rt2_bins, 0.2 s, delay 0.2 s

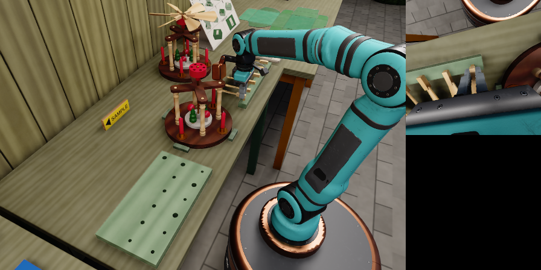R 455 -144 50, -4 -1 -100, -28 96 0, 11. Camera -76 694 742, 49 -54 -68, -75 -67 0

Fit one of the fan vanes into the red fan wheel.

0 128 128 129 128 128 128 254
